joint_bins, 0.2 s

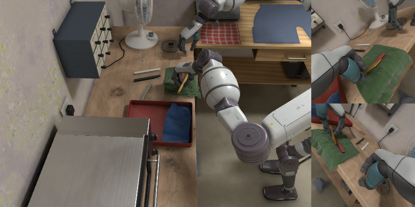R joints 80 73 -64 115 64 -50 20, 669 -337 877, 0 -1 -100, 91 42 -1, 24, tips 21 36 153, 30 80 155, 6 81 154. L joints 93 32 -82 113 34 -70 60, 694 -62 865, 7 -2 -100, -91 40 -7, 6, tips 21 -44 153, 30 -72 155, 5 -70 155. Torso joints 436. Base. Camera 700 984 1855, 9 -67 -74, -100 -9 -4

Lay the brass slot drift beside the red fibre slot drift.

128 128 128 128 128 128 128 52 128 128 128 128 128 128 128 128 128 124 119 129 130 113 106 151 0 128 128 128 128 128 128 128 128 128 128 128 128 128
